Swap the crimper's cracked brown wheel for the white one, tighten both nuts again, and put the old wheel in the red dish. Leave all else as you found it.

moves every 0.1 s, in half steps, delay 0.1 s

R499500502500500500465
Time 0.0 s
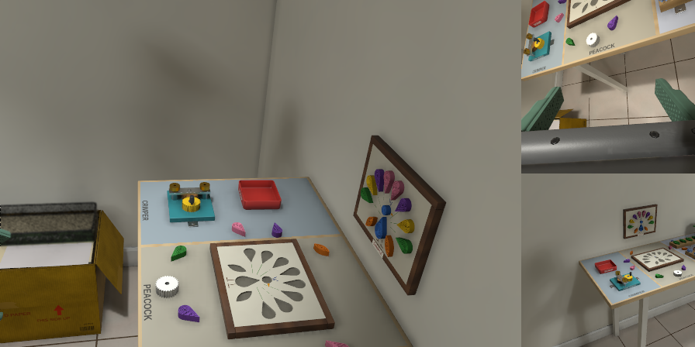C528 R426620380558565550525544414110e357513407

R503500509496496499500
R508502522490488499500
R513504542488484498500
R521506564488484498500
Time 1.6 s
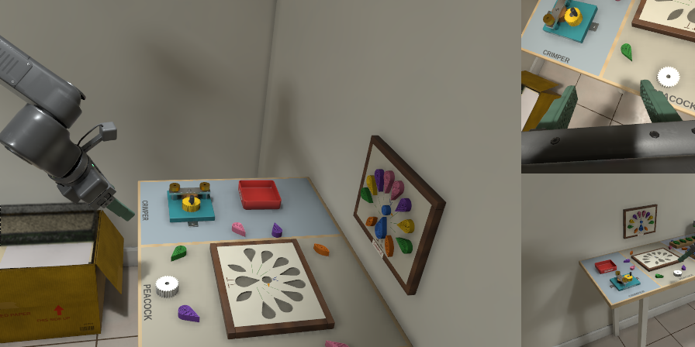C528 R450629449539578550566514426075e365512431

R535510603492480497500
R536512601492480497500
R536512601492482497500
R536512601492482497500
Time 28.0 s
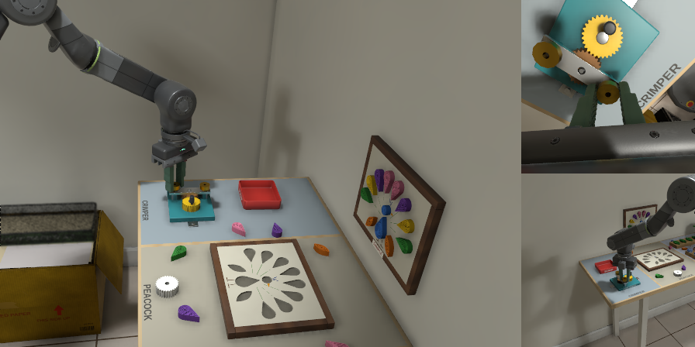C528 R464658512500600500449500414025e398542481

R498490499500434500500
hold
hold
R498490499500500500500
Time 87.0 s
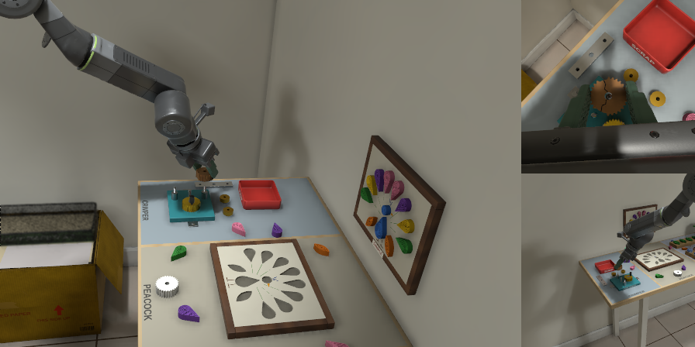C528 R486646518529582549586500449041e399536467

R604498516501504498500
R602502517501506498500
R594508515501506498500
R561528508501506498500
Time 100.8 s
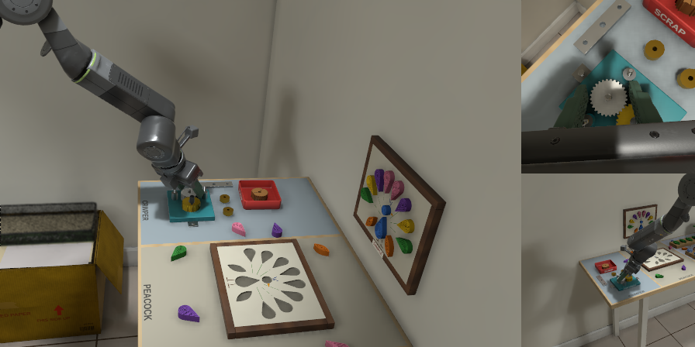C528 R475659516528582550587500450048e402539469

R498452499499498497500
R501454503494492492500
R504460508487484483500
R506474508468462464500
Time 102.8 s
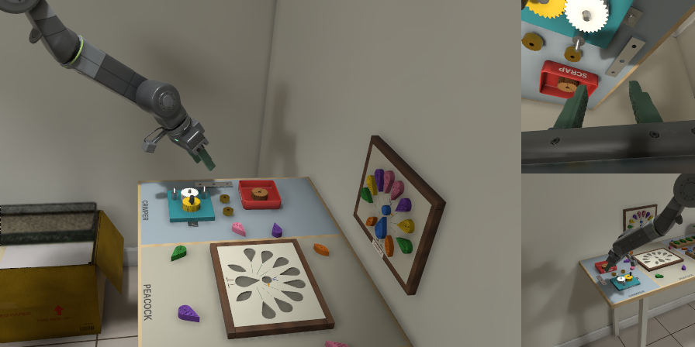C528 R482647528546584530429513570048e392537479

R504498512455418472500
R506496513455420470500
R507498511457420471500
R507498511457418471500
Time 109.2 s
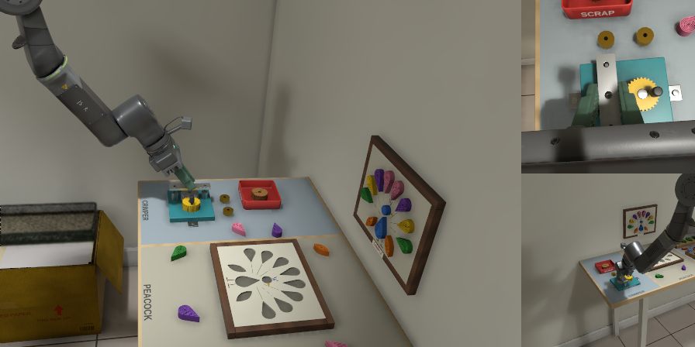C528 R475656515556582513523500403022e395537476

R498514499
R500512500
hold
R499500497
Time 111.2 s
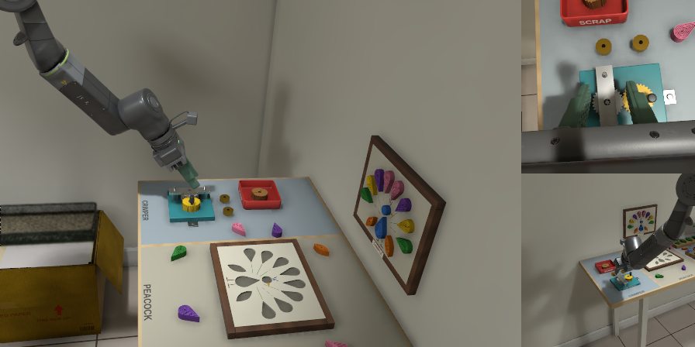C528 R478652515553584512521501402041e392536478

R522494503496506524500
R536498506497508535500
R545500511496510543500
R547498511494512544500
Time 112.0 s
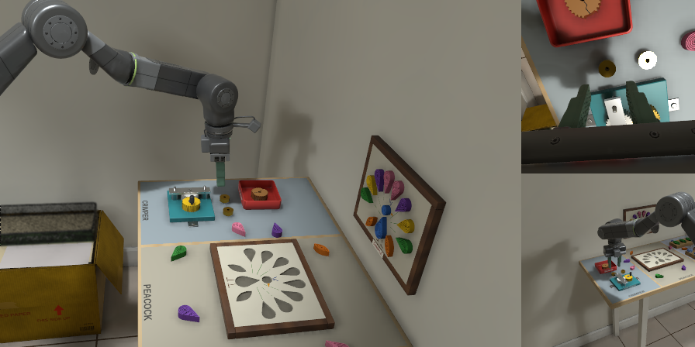C528 R494653519505600501508500400041e412560484

R503536499
R498514499
hold
hold
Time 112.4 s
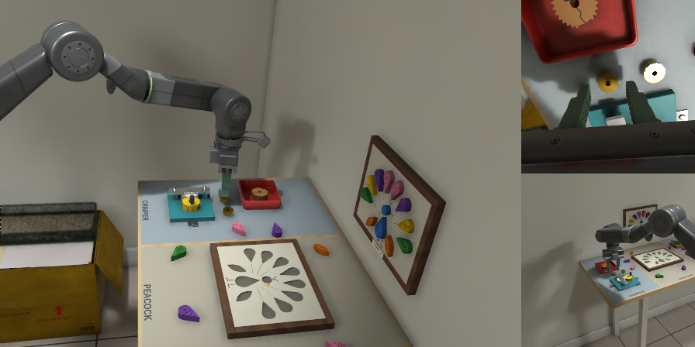C528 R496661520500600500507500400041e416568486

R499514497
R498530499
R498532499
R496524499
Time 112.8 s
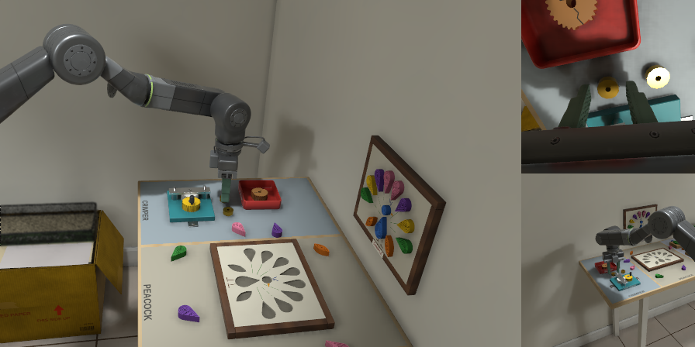C528 R496665520500600500507500400041e417570486

R497512497
hold
hold
R498498499500500500471
hold
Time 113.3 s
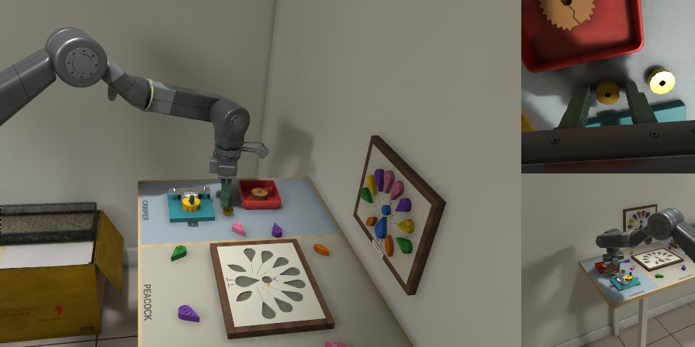C528 R496668520500600500507500400041e418571487

hold
hold
hold
hold
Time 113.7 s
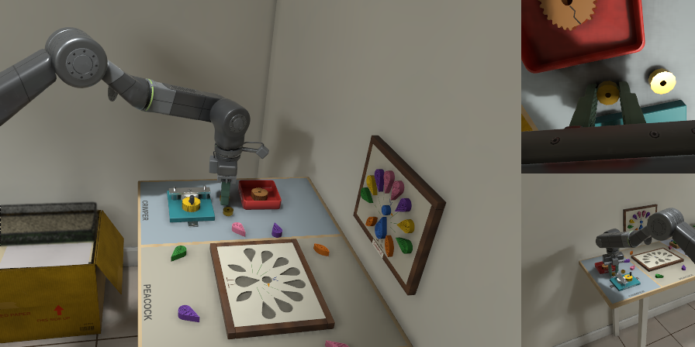C528 R496668520500600500507500400025e418571487

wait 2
R499474497500498500500
R499448497
R495430496
R487428496500498500500
R459446490
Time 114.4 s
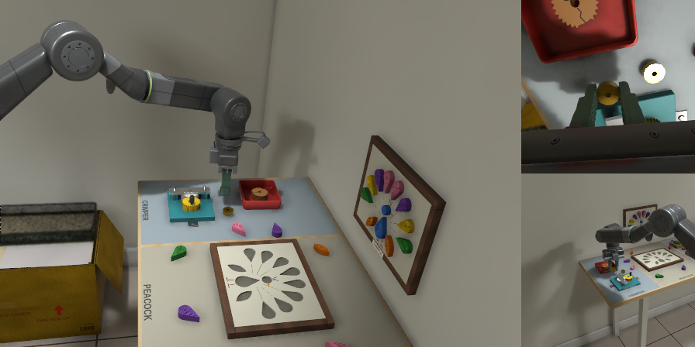C528 R496659519500600500507500400025e416567486

R431472485500498500500
R439496486
R461512489500498500500
R483514494
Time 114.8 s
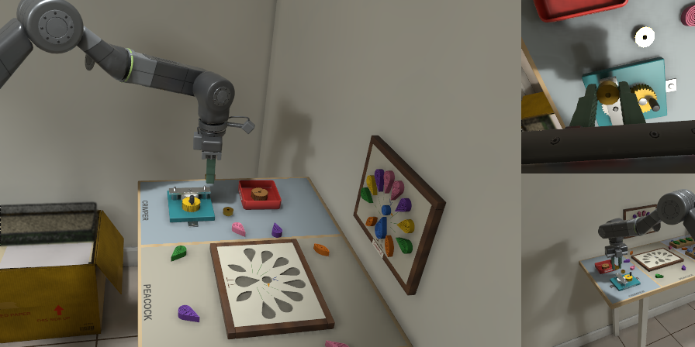C528 R485652517500600500509500400025e408554483

hold
hold
hold
R498500499
R498504499
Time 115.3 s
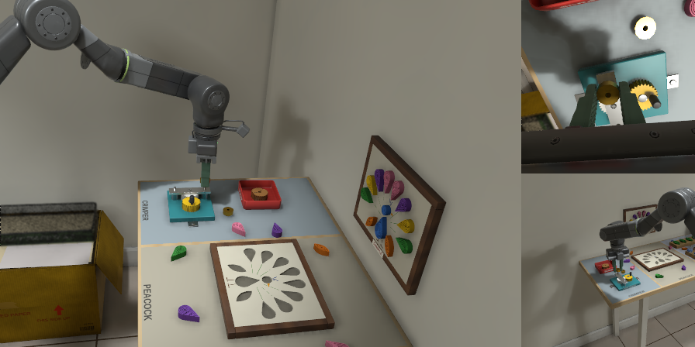C528 R483654517500600500510500400025e407553483

R498506499
R498506499
R498506499
R499506497
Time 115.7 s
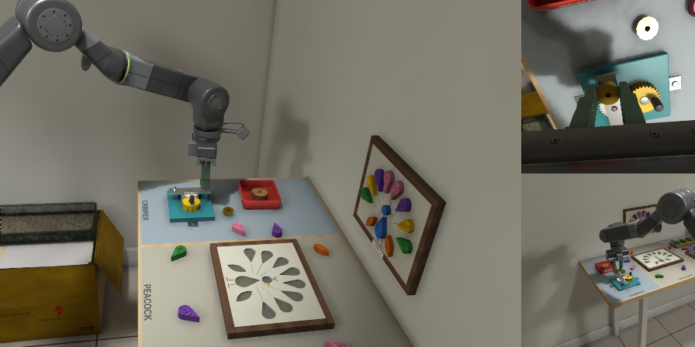C528 R483656517500600500510500400025e408554483

R499506497
R499506497
hold
hold
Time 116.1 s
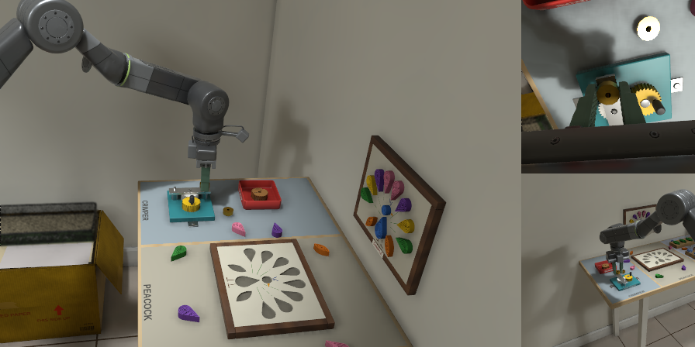C528 R483658517500600500510500400025e408554484

R498500499500548500500
R498500499500598500500
R498500499500614500500
R498500499500614500500
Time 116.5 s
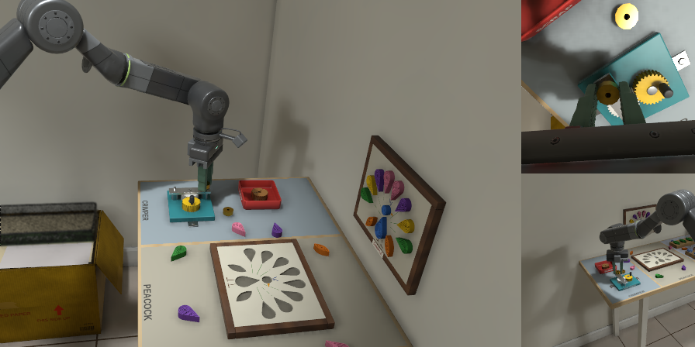C528 R483658517500600500463500407025e408554484

R498500499500614500500
R498500499500614500500
R498500499500614500500
R498500499500614500500
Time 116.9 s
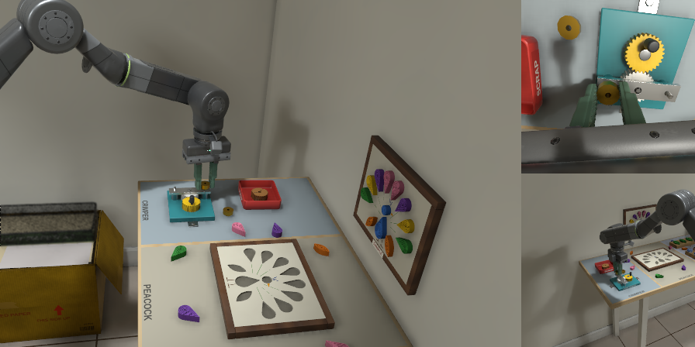C528 R483658517500600500405500469025e408554484

R498500499500614500500
R498500499500612500500
R498500499500612500500
R498500499500614500500
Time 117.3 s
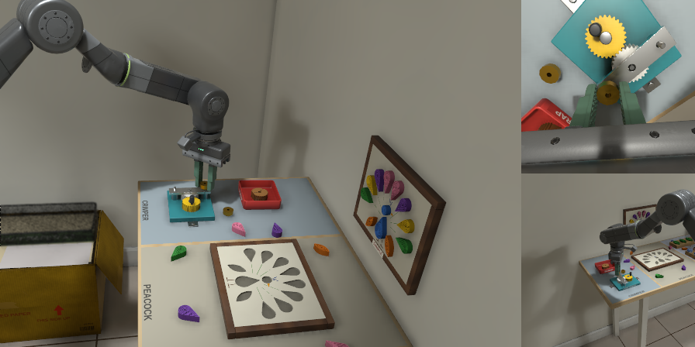C528 R483658517500600500415500552025e408554484

R498500499500614500500
R498500499500614500500
R498500499500614500500
R498498499500614500500
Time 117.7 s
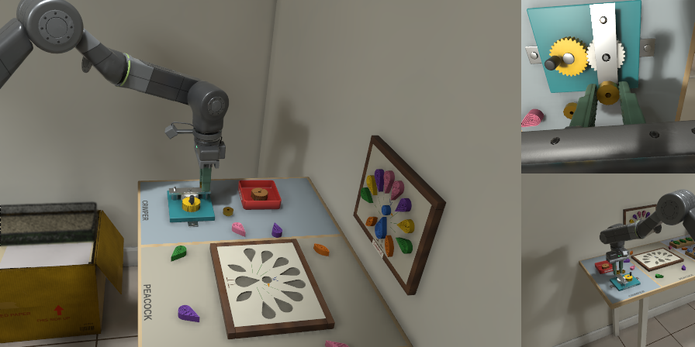C528 R483658517500600500485500599025e408554484

R498498499500614500500
R498498499500614500500
R498498499500614500500
R498498499500614500500
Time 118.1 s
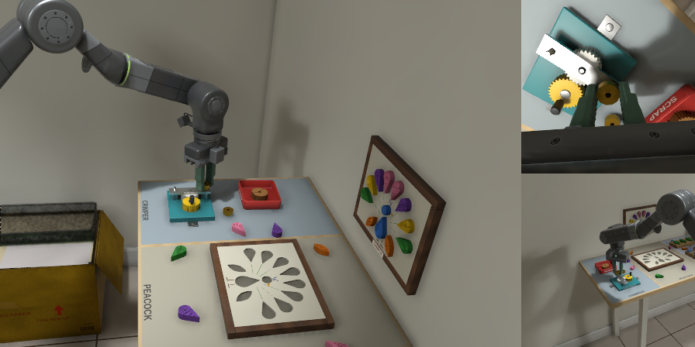C528 R483658517500600500567500575025e408554484

R498498499500612500500
R498498499500612500500
R498498499500614500500
R499498497500606500500
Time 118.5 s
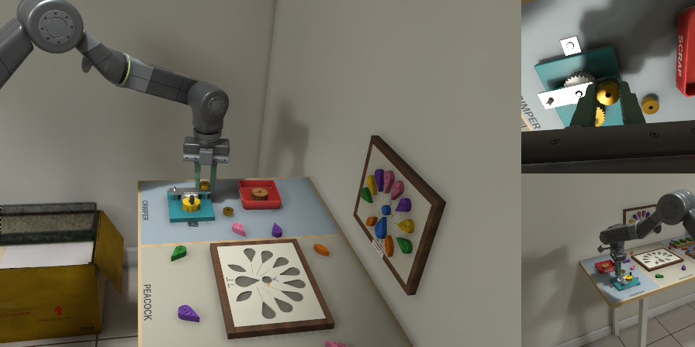C528 R483658517500600500600500497025e408554484

R499498497500566500500
hold
hold
R498498499500500500500
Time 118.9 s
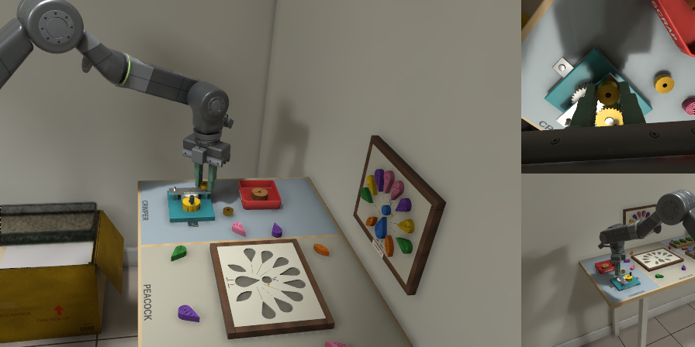C528 R483658517500600500591500458025e408554484

hold
R498498499500500500512
hold
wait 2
R499498497500492500500
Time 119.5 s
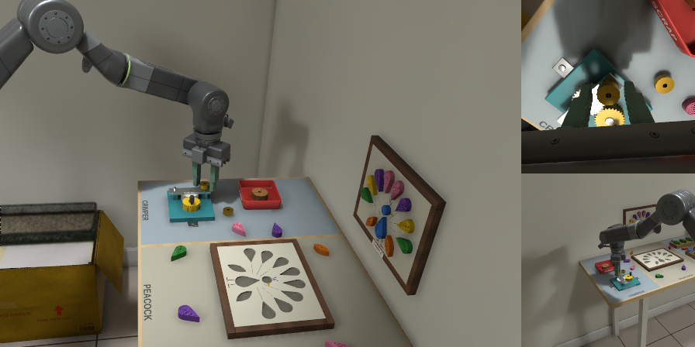C528 R483658517500600500591500458037e408554484

R499498497500452500500
R499498497500408500500
R496498499500390500500
R496498499502388501500
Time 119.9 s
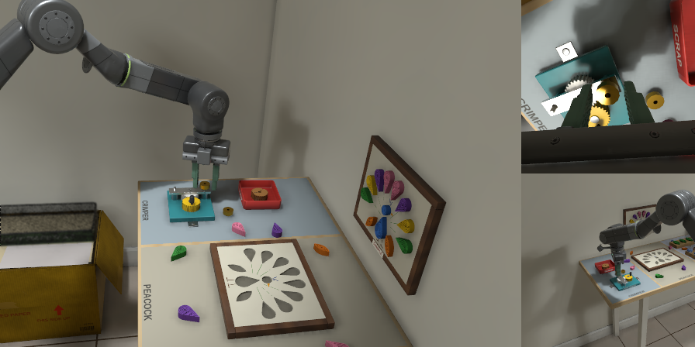C528 R483658517500600500600500505037e408555484

R499498497502386501500
R501498498500386500500
R498498499500388500500
R496498499500388500500
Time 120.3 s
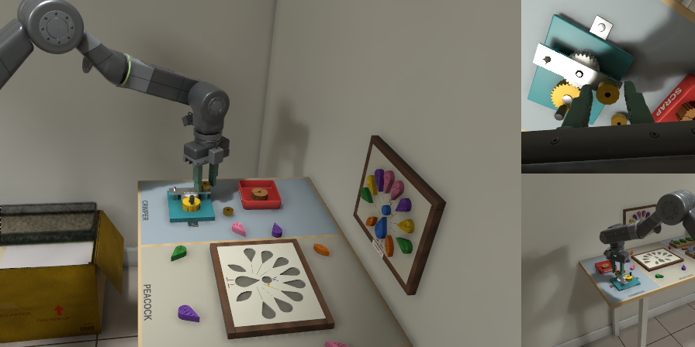C528 R483658517500600500561500579037e408555484

R499496497500386500500
R498496499500386500500
R498498499500386500500
R499498497500386500500
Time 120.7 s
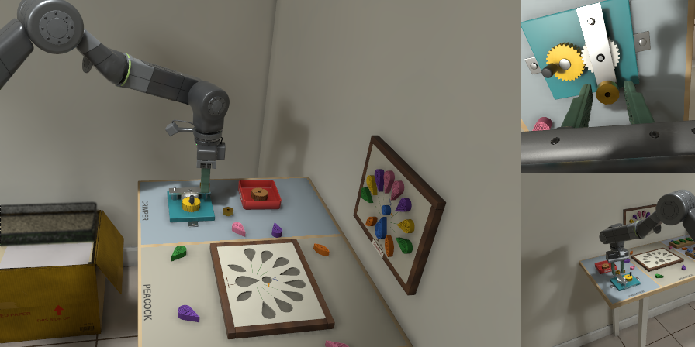C528 R483658517500600500478500598037e408555484

R499498497500388500500
R499498497500388500500
R496498499500386500500
R496498499500386500500
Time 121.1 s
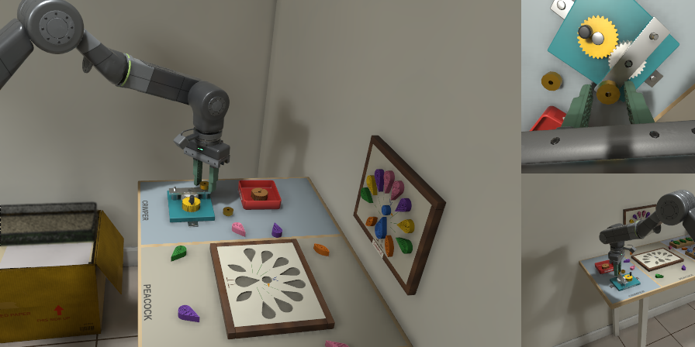C528 R483658517500600500411500546037e408555484

R498498499500386500500
R501498498500386500500
R499498497500386500500
R499498497500388500500
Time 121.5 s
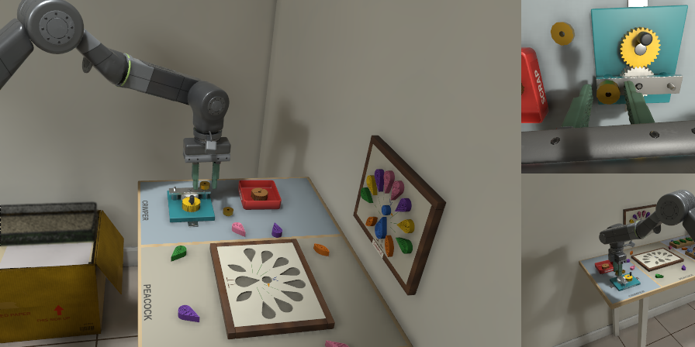C528 R483658517500600499408500462037e408555484

R498496499500388500500
R498496499500386500500
R499498497500386500500
R499498497500394500476
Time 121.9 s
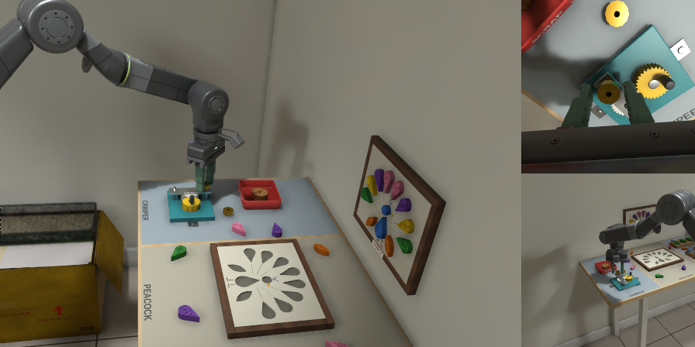C528 R483658517500600499470499405037e408554484

R499498497502436501500
R498498499502478501500
hold
hold
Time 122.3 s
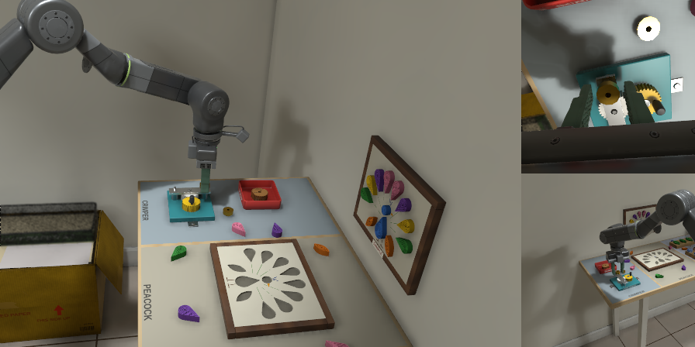C528 R483658517500600500510500400027e408554484

hold
R498498499500508500500
R498498499500550500500
R498498499500592500500
